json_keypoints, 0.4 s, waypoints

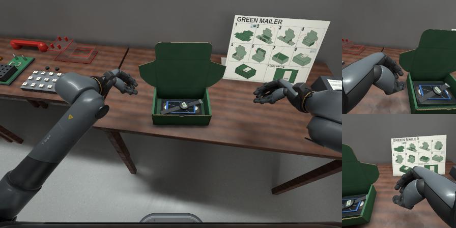R 522 -310 187, 27 58 -77, 92 -40 1, 15, tips 17 31 123, 25 62 124, 6 63 124, -14 64 121. L 565 140 186, 17 -62 -76, -97 -24 -2, 16, tips 17 -30 124, 25 -63 125, 6 -63 125, -14 -63 121. Base. Head 0 54. Camera 124 0 639, 58 0 -81, 0 -100 0
{"right": {"points": [489.7, -380.0, 279.3, 505.4, -303.0, 186.9, 537.6, -317.0, 187.4], "thumb": [16.8, 31.1, 123.1], "index": [24.9, 62.3, 124.4], "middle": [5.6, 63.0, 124.3], "ring": [-14.1, 63.6, 121.3]}, "left": {"points": [544.2, 214.8, 277.3, 547.4, 135.5, 185.5, 582.7, 144.4, 186.2], "thumb": [17.2, -30.0, 123.7], "index": [24.9, -62.7, 124.7], "middle": [5.6, -63.1, 124.6], "ring": [-14.0, -63.0, 121.2]}, "base": [0.0, 0.0, 0.000], "head": [0.001, 0.949]}

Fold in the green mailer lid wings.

{"right": {"points": [570.5, -374.2, 256.3, 609.8, -282.5, 187.4, 639.6, -301.6, 188.0], "thumb": [16.8, 30.8, 123.2], "index": [24.8, 62.5, 124.4], "middle": [5.6, 63.3, 124.4], "ring": [-13.6, 63.6, 121.3]}, "left": {"points": [590.8, 260.3, 256.1, 623.1, 166.3, 186.4, 655.1, 183.7, 187.4], "thumb": [17.1, -29.6, 123.1], "index": [25.0, -62.5, 125.0], "middle": [5.6, -63.3, 124.7], "ring": [-14.0, -63.3, 121.3]}, "base": [0.2, 0.0, 0.001], "head": [-0.001, 0.950]}
